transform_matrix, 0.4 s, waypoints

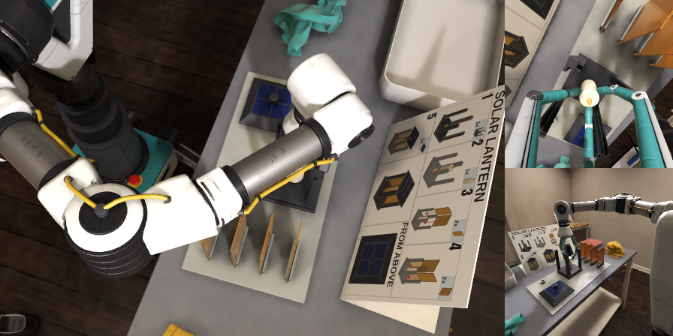R 567 -18 106, -3 1 -100, -99 -14 3, 31, tips 0 -22 198, 20 12 199, -18 10 198. Camera 644 -431 1027, -15 36 -92, 91 40 1
matrix: 0.139 -0.990 -0.029 0.567 -0.990 -0.139 0.006 -0.018 -0.010 0.028 -1.000 0.106; gripper: 0.031; thumb: 0.000 -0.022 0.198; index: 0.020 0.012 0.199; middle: -0.018 0.010 0.198

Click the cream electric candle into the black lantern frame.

matrix: 0.138 -0.990 -0.028 0.567 -0.990 -0.138 0.006 -0.018 -0.010 0.027 -1.000 0.113; gripper: 0.036; thumb: 0.000 -0.025 0.198; index: 0.022 0.013 0.199; middle: -0.020 0.012 0.198
